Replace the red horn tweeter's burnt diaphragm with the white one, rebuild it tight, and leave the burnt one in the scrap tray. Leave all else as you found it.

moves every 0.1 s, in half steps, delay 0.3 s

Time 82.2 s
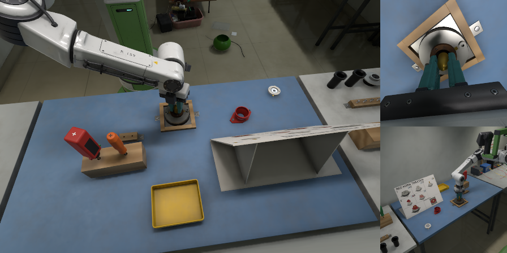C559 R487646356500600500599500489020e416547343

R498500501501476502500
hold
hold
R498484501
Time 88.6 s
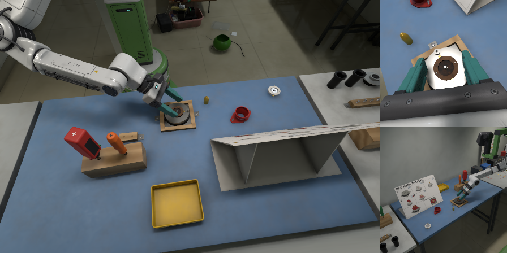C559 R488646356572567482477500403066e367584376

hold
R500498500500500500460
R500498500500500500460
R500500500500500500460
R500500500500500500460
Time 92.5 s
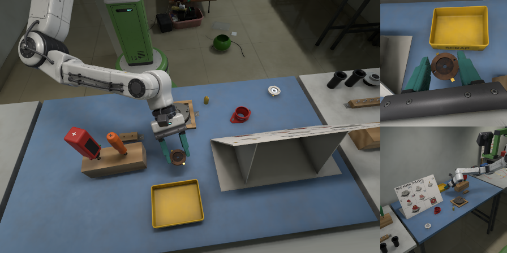C559 R491638296521568430404499470050e401582358

R494514411500538500500e598452469
R495508430499530498500e586456476
R497502465
R498500494500504500500
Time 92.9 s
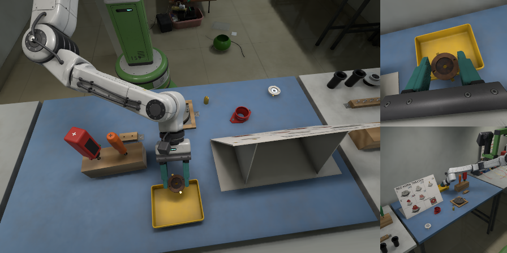C559 R490640279503567426400500495050e413576352

hold
hold
R501526502e514496500
R501550502e532494500
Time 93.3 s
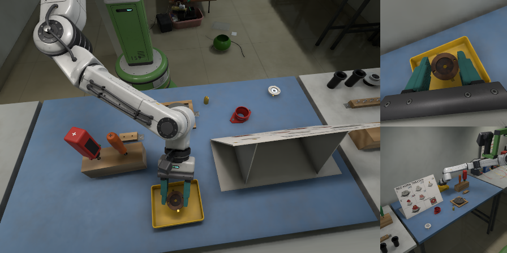C559 R489641270494567426400500509050e424570349

R503554500e536496502
R500544500e531498502
R500530500e524498503
R500518500e518498502
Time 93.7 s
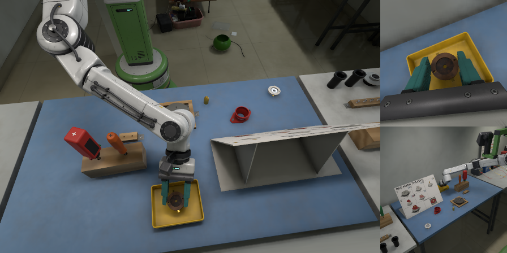C559 R490648270493567426400500509050e429569349

hold
hold
hold
R498500501500500500512
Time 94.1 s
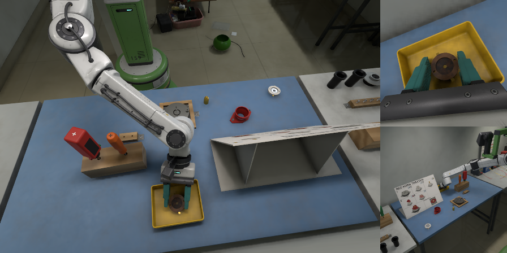C559 R490653270493567426400500509050e433569350

hold
hold
hold
hold
hold
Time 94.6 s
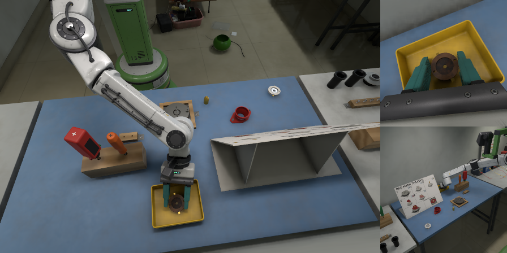C559 R489653270494567426400500509052e433569350

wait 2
R503460500500500500510e491464484
R502424506500498500500e473438472
R500418527501492502500
R498438556503484500500
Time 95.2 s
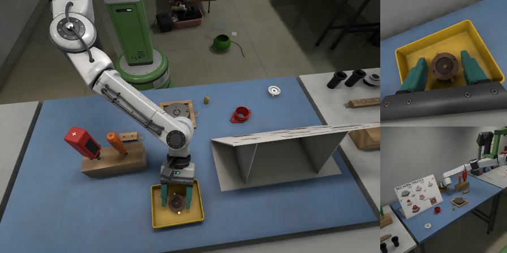C559 R489653270493567426400500509062e432567349

R498454584504478499500
R498466602504472499500
R502476599504470502500
R507480586504470502500e459472497
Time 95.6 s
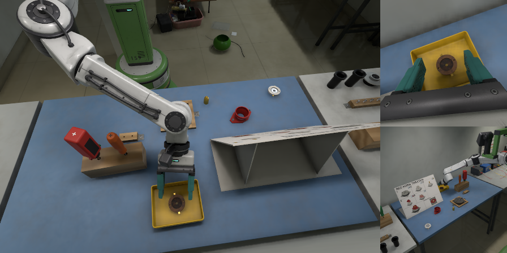C559 R490639276498567426400500503072e424557345

R518486578504470502500e473472497
R528490574504468502500e483476497
R538494574504464502500e496484498
R548496574503462505500e509482496
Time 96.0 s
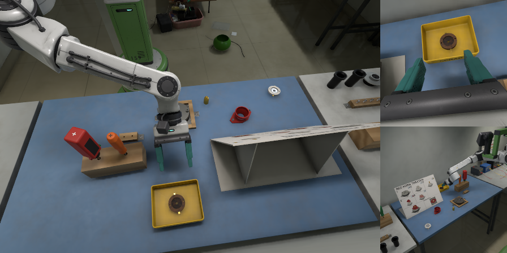C559 R491633297514569429402500480072e410550344

R558500579505460507500e524486495
R565502579505462507500e538486495
R561504565503468505500e539492497
R553504551502476503500e527512500
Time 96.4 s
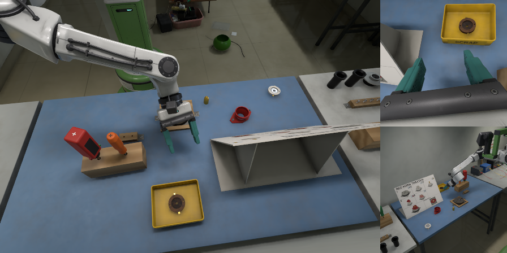C559 R499632313530572437411498455072e411546343

R544504542502480503500
R544506542502480503500
R550506543502480503500
R554506545502480503500
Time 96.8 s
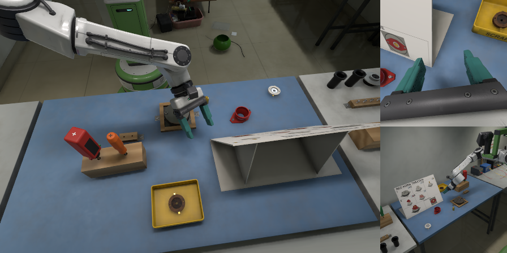C559 R511633326540574446423496437072e418547343

R556506544501480502500e551498503
R554508542501480502500
R553508541502480503500
R552506539502480503500
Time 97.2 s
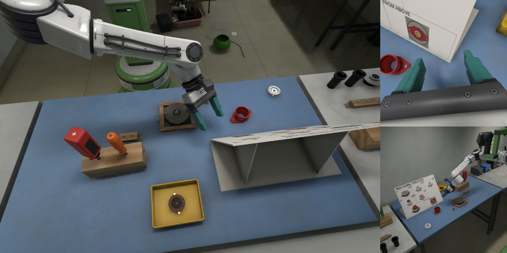C559 R522634335545576454433495426072e427547343

R551506537501480504500
R552508539501478504500e551494510
R567512550502472503500e568492516
R582514560503466505500
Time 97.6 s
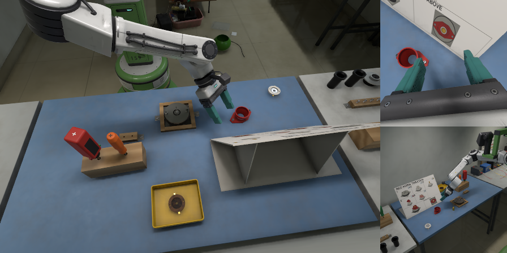C559 R532636343550577461443495418072e435547344

R589514567505462507500
R589512567503460508500
R587514568503460505500
R587514568503460505500
